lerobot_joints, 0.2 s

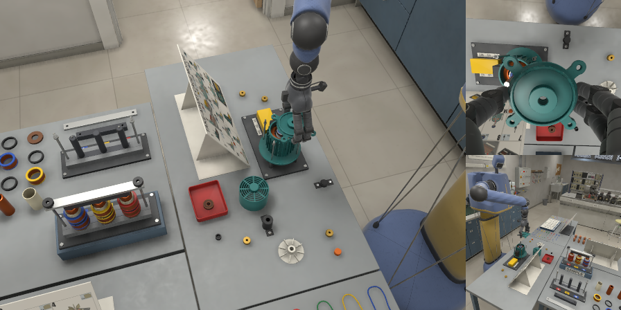R joints 102 51 -112 122 -75 0 70, 629 -276 278, 0 2 -100, 0 100 2, 96, tips 0 -61 177, 15 57 178, -15 57 178. Torso joints 876. Base. Camera 1033 484 1357, -15 -54 -83, -96 27 0
{"j1.pos": 102.0, "j2.pos": 51.1, "j3.pos": -111.9, "j4.pos": 122.1, "j5.pos": -74.5, "j6.pos": -0.1, "j7.pos": 69.7, "grip.pos": 63, "thumb_x.pos": 0.0, "thumb_y.pos": -61.4, "thumb_z.pos": 176.7, "index_x.pos": 15.2, "index_y.pos": 56.8, "index_z.pos": 178.3, "middle_x.pos": -15.2, "middle_y.pos": 56.6, "middle_z.pos": 178.1, "t1.pos": 875.8, "forward.pos": 0.0, "left.pos": 0.0, "turn_left.pos": 0.0}

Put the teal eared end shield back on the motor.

{"j1.pos": 107.1, "j2.pos": 55.0, "j3.pos": -116.6, "j4.pos": 121.6, "j5.pos": -74.0, "j6.pos": 2.1, "j7.pos": 64.8, "grip.pos": 53, "thumb_x.pos": 0.0, "thumb_y.pos": -43.9, "thumb_z.pos": 176.3, "index_x.pos": 15.2, "index_y.pos": 44.2, "index_z.pos": 178.1, "middle_x.pos": -15.2, "middle_y.pos": 42.8, "middle_z.pos": 177.8, "t1.pos": 869.9, "forward.pos": 0.0, "left.pos": 0.0, "turn_left.pos": 0.0}
